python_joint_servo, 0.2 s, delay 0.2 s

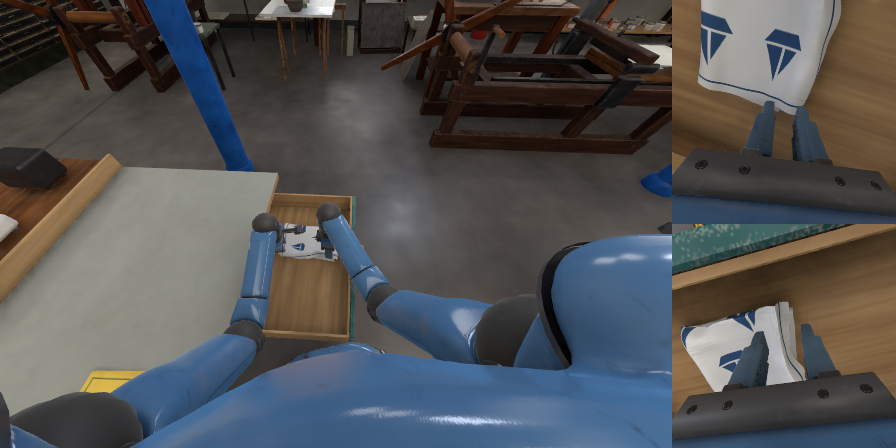R joints -17 20 79 2 -101 -55, 522 -73 748, -6 2 -100, -95 30 6, 40. L joints -12 16 85 0 -89 92, 574 112 760, 21 -4 -98, -96 18 -22, 24. Torso joints 627. Base. Head -11 55. Camera 101 -14 1542, 56 -11 -82, -20 -98 0
right.servo_j([-0.296, 0.341, 1.377, 0.035, -1.770, -0.965])
right.gripper.move(0.040)
left.servo_j([-0.210, 0.284, 1.480, -0.006, -1.546, 1.597])
left.gripper.move(0.024)
torso.move(0.627)
base.move(0.000, 0.000, 0.000)
head.move(-0.197, 0.962)

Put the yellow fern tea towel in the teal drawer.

right.servo_j([-0.357, 0.252, 1.615, -0.048, -1.812, -0.940])
right.gripper.move(0.044)
left.servo_j([-0.204, 0.199, 1.683, -0.002, -1.598, 1.582])
left.gripper.move(0.031)
